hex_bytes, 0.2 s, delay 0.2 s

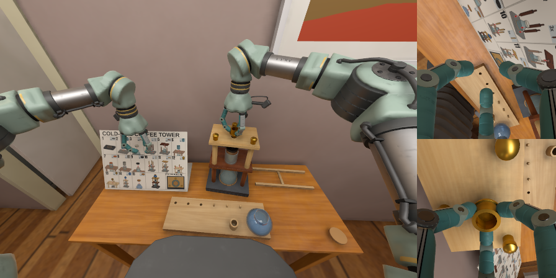R 102 306 443, 2 100 0, -73 2 -68, 28, tips 0 -22 146, 19 11 145, -19 11 145. L -266 376 416, 1 100 -1, 3 1 100, 36, tips 0 26 146, 23 -13 147, -22 -13 147. Base. Camera 645, 0 62 78, 100 0 0

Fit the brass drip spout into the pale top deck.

7FF800836800800800E8E800800800800800800800800800800800800800800800BF4800800800800800800800800800800800800
